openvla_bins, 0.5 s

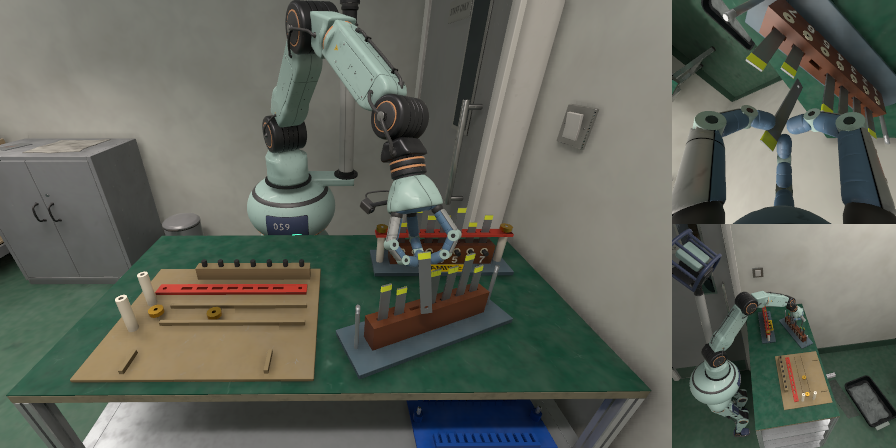R 149 68 526, 16 99 0, 89 -15 42, 18, tips 0 -19 133, 11 6 130, -16 10 133. Base. Camera 493, 0 -88 -47

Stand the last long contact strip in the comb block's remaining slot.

130 118 142 130 64 125 4 128 128 128 128 128 128 128 128 128 128 128 128
